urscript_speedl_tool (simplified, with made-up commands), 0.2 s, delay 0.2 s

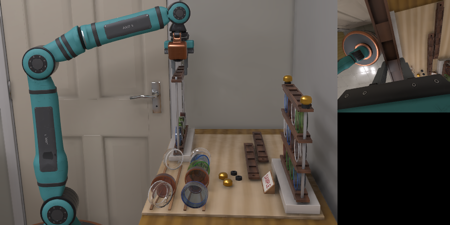R 35 247 1704, 0 100 0, 100 0 -10, 35. Camera 560, -1 23 97, 100 3 0

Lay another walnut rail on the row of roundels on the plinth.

speedl(in_tool([-0.003, 0.001, 0.127, 0.00, 0.00, 0.00]), a=5)
rq_move(253)
